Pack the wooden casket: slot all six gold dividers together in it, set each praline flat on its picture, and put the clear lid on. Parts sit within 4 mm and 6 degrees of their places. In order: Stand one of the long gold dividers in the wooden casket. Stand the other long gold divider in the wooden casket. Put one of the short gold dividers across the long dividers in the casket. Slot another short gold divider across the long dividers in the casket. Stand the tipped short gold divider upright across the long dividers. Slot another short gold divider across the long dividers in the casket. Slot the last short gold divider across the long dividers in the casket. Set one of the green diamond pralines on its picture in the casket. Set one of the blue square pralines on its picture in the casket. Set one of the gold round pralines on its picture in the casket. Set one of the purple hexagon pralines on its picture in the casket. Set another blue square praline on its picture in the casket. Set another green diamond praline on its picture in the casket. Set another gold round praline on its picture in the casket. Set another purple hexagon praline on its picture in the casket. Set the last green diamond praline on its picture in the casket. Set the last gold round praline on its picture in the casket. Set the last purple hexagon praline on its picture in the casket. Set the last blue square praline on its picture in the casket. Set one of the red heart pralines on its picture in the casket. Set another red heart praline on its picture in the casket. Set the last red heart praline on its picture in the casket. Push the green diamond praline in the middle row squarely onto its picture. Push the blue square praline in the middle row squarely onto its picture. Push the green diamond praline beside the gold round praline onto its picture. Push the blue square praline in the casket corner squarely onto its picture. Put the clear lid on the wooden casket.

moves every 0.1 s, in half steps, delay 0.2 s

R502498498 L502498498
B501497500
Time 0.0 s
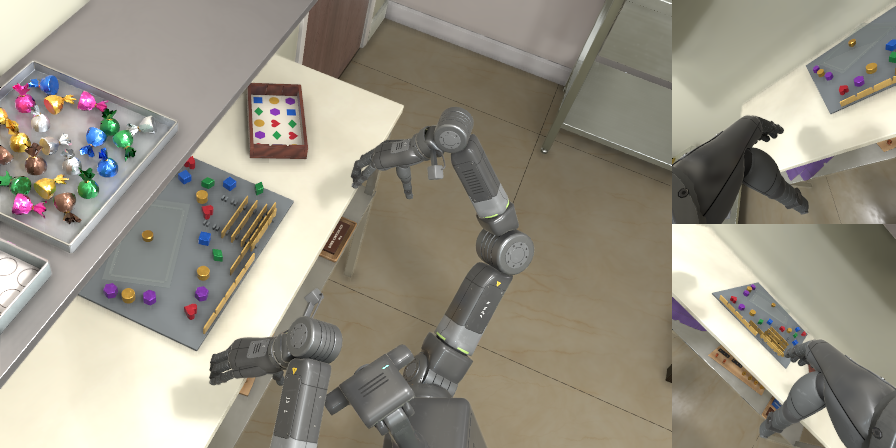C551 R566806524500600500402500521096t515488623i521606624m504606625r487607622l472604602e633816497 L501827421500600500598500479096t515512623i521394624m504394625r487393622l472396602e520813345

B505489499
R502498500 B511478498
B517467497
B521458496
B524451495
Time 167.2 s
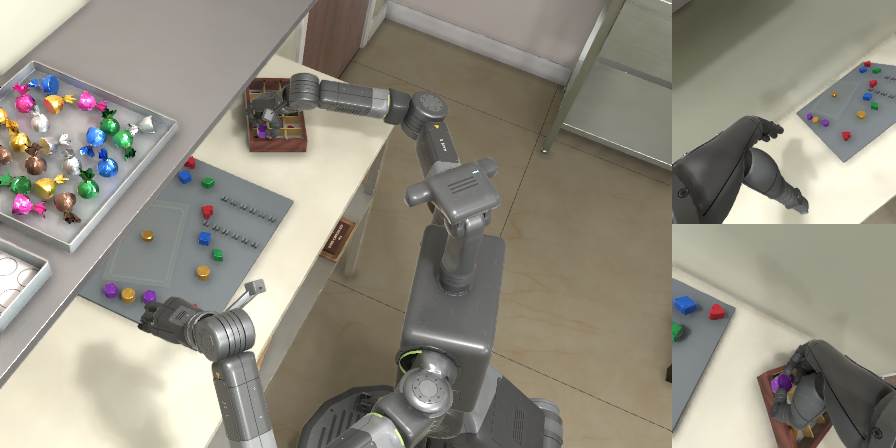C551 R501854614501600500427501568011t517528606i517565608m506544567r490542559l478540554e597817595 L470808430499598518582511444096t515512623i521394624m504394625r487393622l472396602e517812353

R521498613502516502500
R520502611500516500500
R518508601500516500500
R516518589502514500500
R510522563502510502500
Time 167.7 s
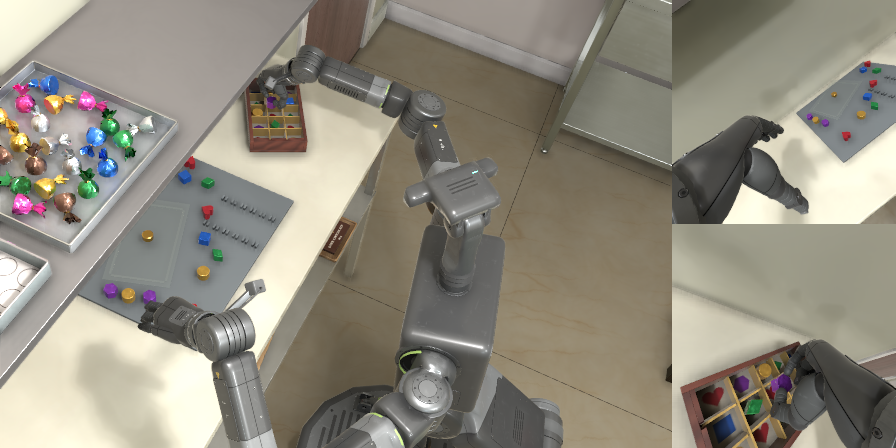C551 R505855641501600499437501577011t517528606i517565608m506544567r490542559l478540554e594817595 L470808430499598518582511444096t515512623i521394624m504394625r487393622l472396602e517812353

R508518537502506502500
R503508516
hold
hold
hold
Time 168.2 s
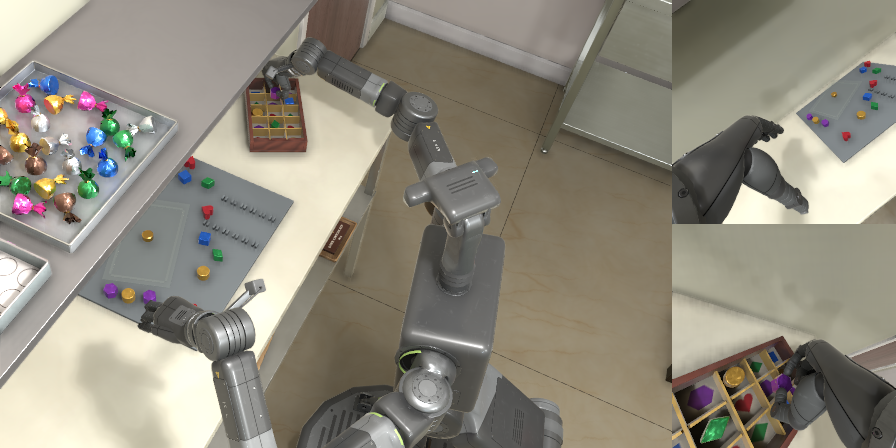C551 R507859651500600500440500580011t517528606i517565608m506544567r490542559l478540554e591818594 L470808430499598518582511444096t515512623i521394624m504394625r487393622l472396602e517813353

hold
hold
R501496494
hold
hold
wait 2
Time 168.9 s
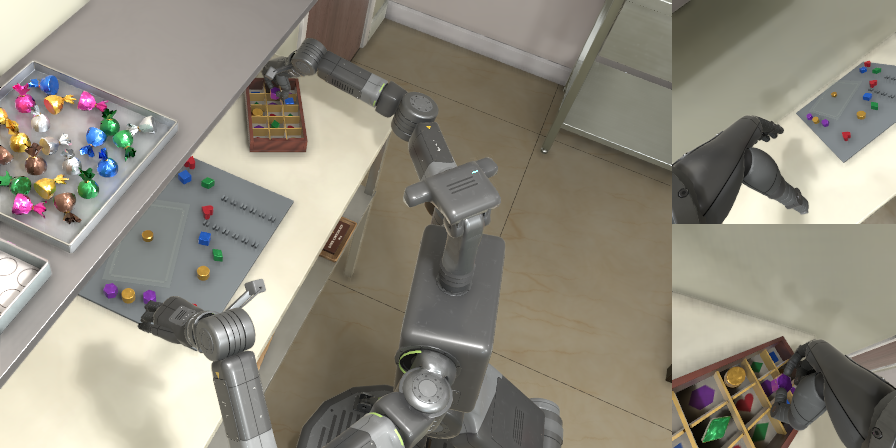C551 R507859650500600500440500580011t517528606i517565608m506544567r490542559l478540554e591818594 L470808430499598518582511444096t515512623i521394624m504394625r487393622l472396602e517813353

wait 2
R498508500
R498518500500502500500
R498526500t499501499i501496498m500501500
R500524500
R500520500
R500512498
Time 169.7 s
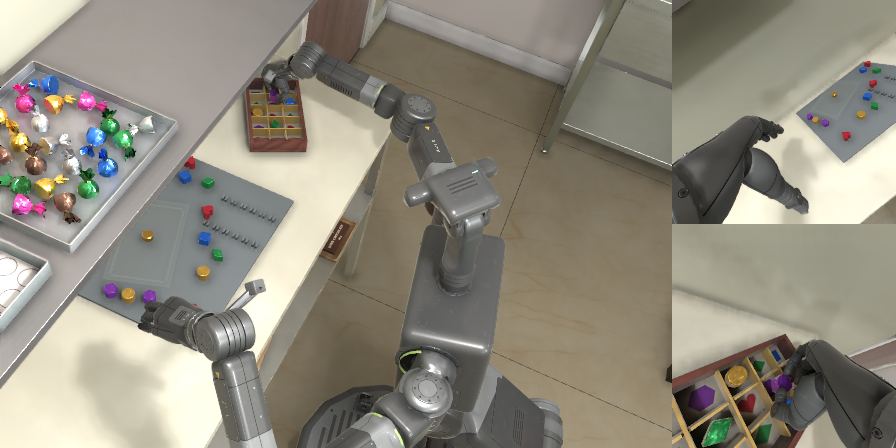C551 R506863651500600500441500581012t517528606i518565608m506544566r490542559l478540554e591820594 L470808430499598518582511444096t515512623i521394624m504394625r487393622l472396602e517813353

hold
hold
hold
hold
Rt500501500i500499500
Rt500499500i500501500
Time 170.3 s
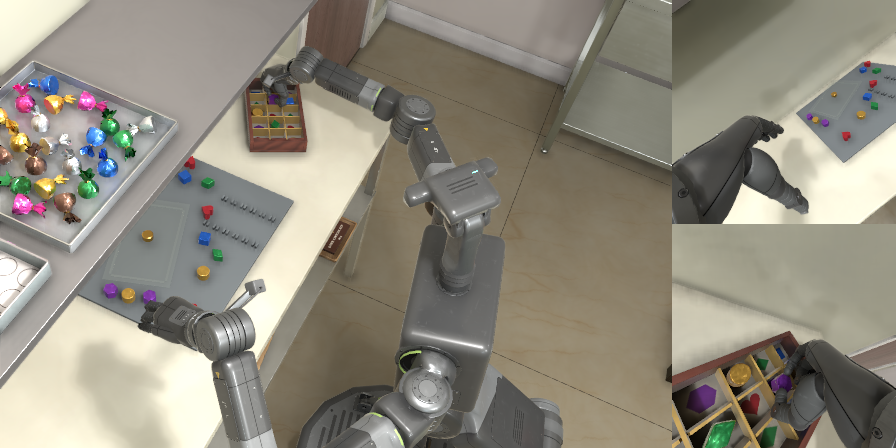C551 R506866651500600500441500581012t517527606i518564608m506544567r490542559l478540554e590820594 L470808430499598518582511444096t515512623i521394624m504394625r487393622l472396602e517812353

Rt500498500i500502500
Rt500497501i500503500
Rt500497500i500504500m500500502r500500502l500500502
Rt500499500i499503500m500499505l500500503
Rm500499505
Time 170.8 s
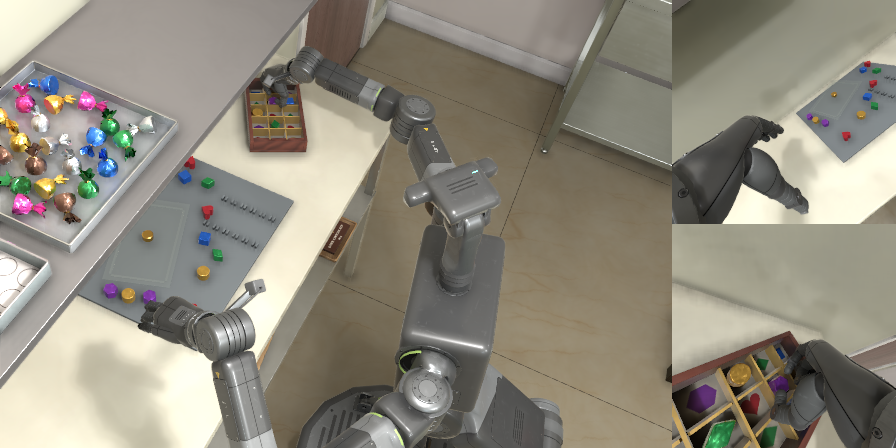C551 R506866651500600500441500581016t517525607i518567608m506544567r490542560l478540554e590820594 L470808430499598518582511444096t515512623i521394624m504394625r487393622l472396602e517813353

Rm500499505r500500502
Rr500500502l500500502
Rm500500502
R502494498r500500502
R502492498r500500502l501500501
R502482496
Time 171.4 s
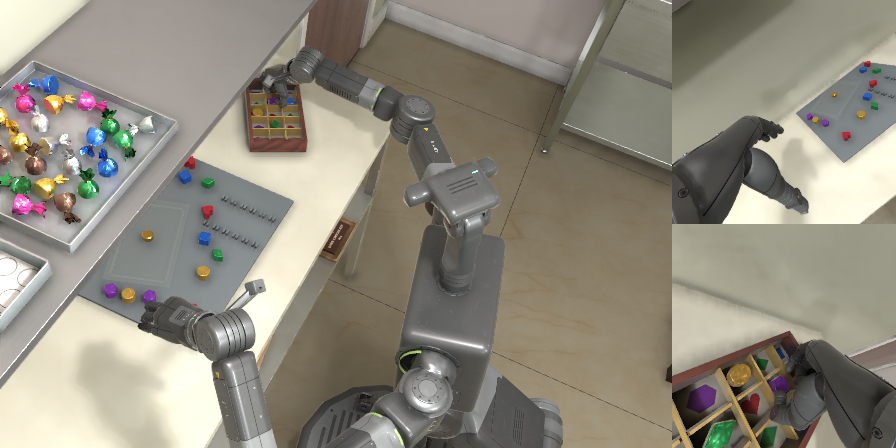C551 R506866651500600500441500581017t517525607i517569608m506543573r490542563l478540558e590820594 L470808430499598518582511444096t515512623i521394624m504394625r487393622l472396602e517813353

R499472490500498500500r500499501
R493458471500494500500r500499501l500499501
R487450449500492500500e512480501
R478458418500486500500
R472474394500482500500l501500501
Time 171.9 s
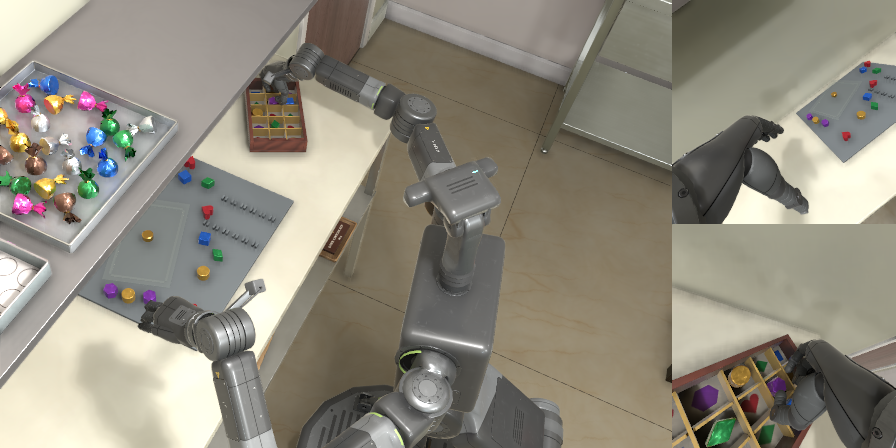C551 R505860648500600500439500579017t517525607i517569608m506543574r490541565l478540559e592818594 L470808430499598518582511444096t515512623i521394624m504394625r487393622l472396602e517812353

R466490377500478500500
R462494371500476500500l501500500
R461498367498476500500
R461498363498476500500e484496498
R463496365498476500500
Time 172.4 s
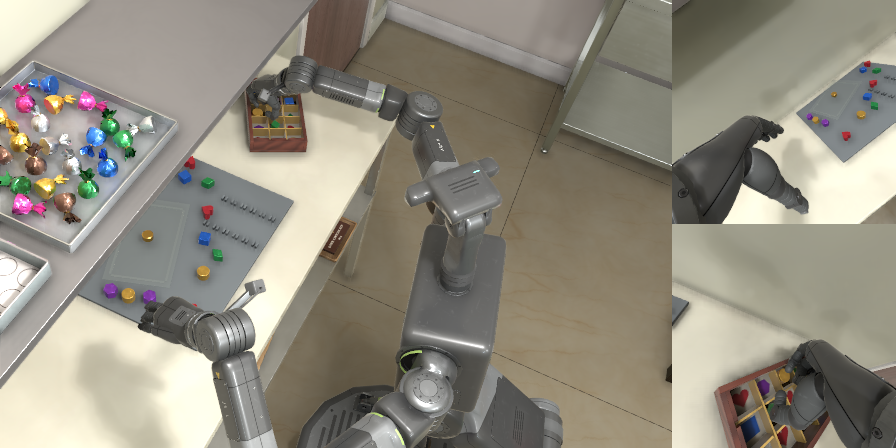C551 R497856621500600501427500568017t517525607i517569608m506543574r490540566l479539560e593818595 L470808430499598518582511444096t515512623i521394624m504394625r487393622l472396602e517812353

R463496365500476500500
R463496367500476500500
R463498365500476500500
R464498369498476500500e442498481
R464498369498476500500e438496478
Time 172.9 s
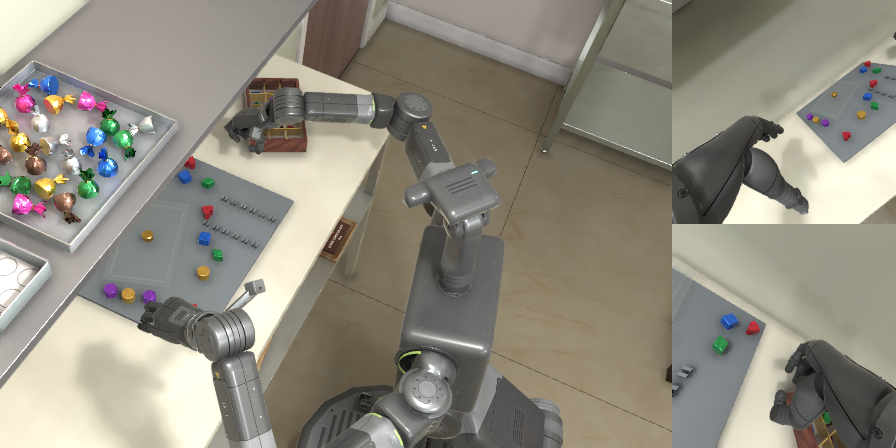C551 R487856584500600501414500550017t517525607i517569608m506543574r490540566l479539559e584818593 L470808430499598518582511444096t515512623i521394624m504394625r487393622l472396602e517813353

R461496367498476500500e431496472
R463498367500476500500e427500467
R464500369500476500500e426500463
R466506371500476500500e426502457
R467518383500480500500
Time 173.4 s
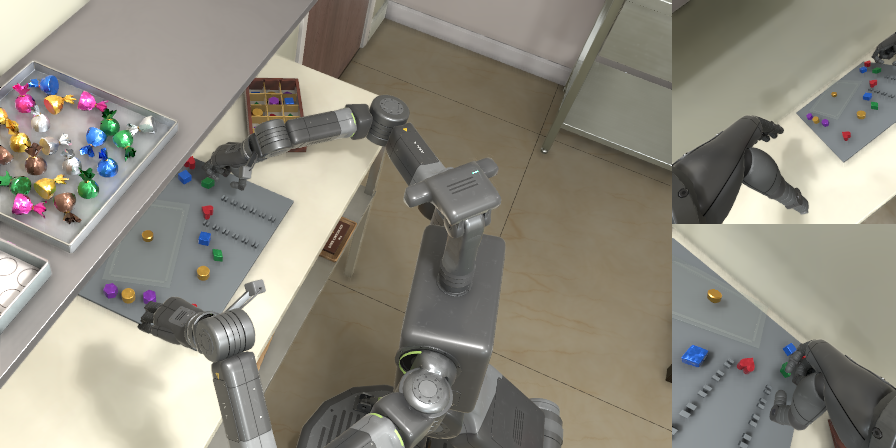C551 R477856552500600500405500532017t517525607i517569608m506543574r490540566l479539559e568817586 L470808430499598518582511444096t515512623i521394624m504394625r487393622l472396602e517812353

R473528400500482500500
R481532429498488500500
R490522457498492502500
R496512482
hold
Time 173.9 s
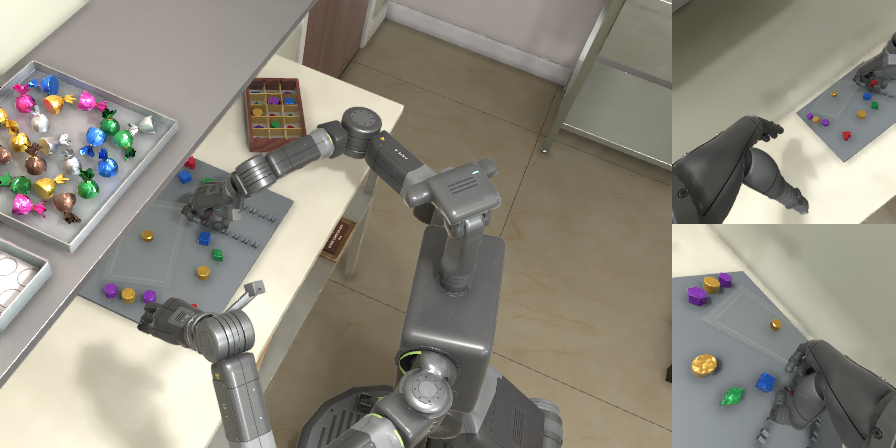C551 R471862530501600500402501519017t517525607i517569608m506543574r490540566l479539559e555820577 L470808430499598518582511444096t515512623i521394624m504394625r487393622l472396602e517812353

R502498502500500500500
R502496502
hold
hold
hold
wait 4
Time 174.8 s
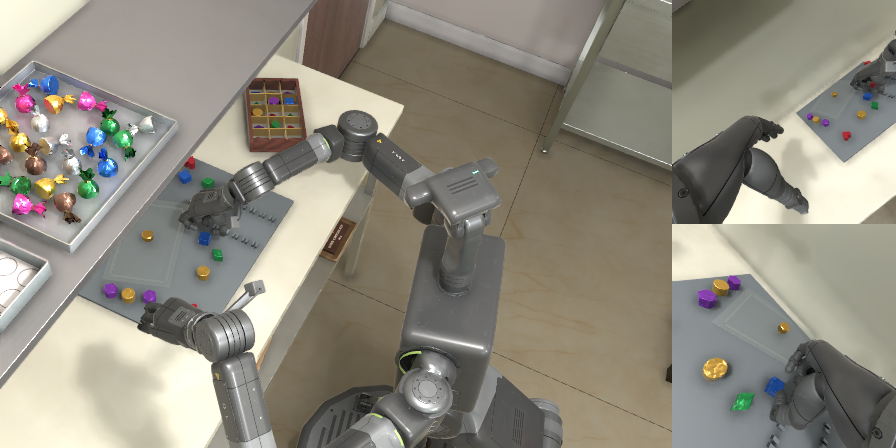C551 R471863529500600500402500518017t517525607i517569608m506543574r490540566l479539559e555821577 L470808430499598518582511444096t515512623i521394624m504394625r487393622l472396602e517812353

R502498504
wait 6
R502508500
R502518500
R502526500
R502524500
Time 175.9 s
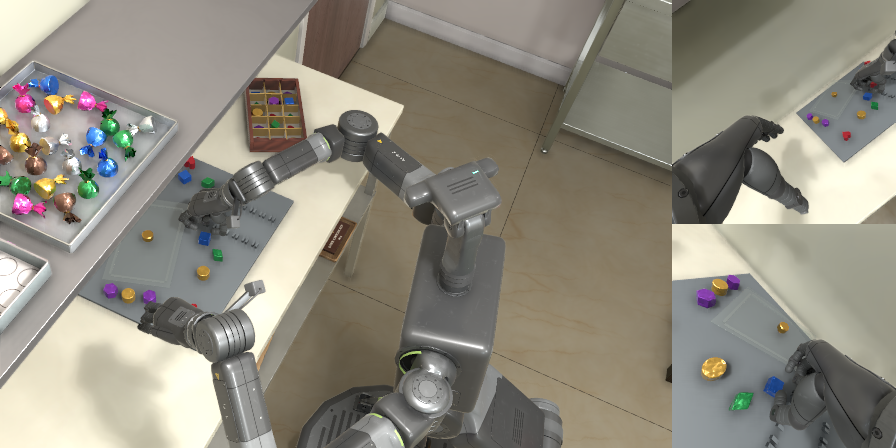C551 R471864529500600500402500518017t517525607i517569608m506543574r490540566l479539559e555822577 L470808430499598518582511444096t515512623i521394624m504394625r487393622l472396602e517812353

R504520500
R504512500
hold
R502500502
hold
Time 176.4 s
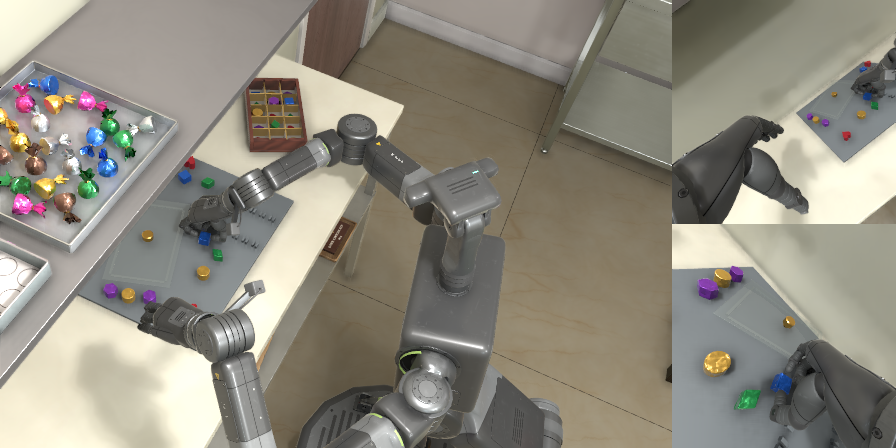C551 R471869529500600500402500518017t517525607i517569608m506543574r490540566l479539559e555824577 L470808430499598518582511444096t515512623i521394624m504394625r487393622l472396602e517812353

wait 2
R502498500t501505500i501495500
hold
Ri501495500
Ri500495500
Rt499499499i500498499
